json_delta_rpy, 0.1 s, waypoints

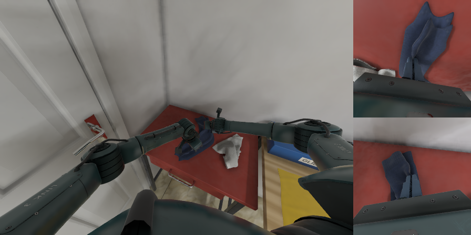R 609 -356 828, 68 -19 -71, -26 -96 1, 3. L 470 -199 830, 12 -32 -94, 93 37 0, 2. Base. Camera 112 -19 1380, 74 -17 -65, -22 -98 0

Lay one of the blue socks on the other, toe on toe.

{"right": {"position": {"x": -3.3, "y": -3.6, "z": -3.0}, "rotation": {"roll": -0.2, "pitch": 0.1, "yaw": -0.2}, "grip": 0.00}, "left": {"position": {"x": -1.9, "y": -3.6, "z": -2.9}, "rotation": {"roll": -0.1, "pitch": 0.0, "yaw": -0.1}, "grip": 0.00}, "base": {"forward": 0.5, "left": 0.0, "turn_left": 0.0}}
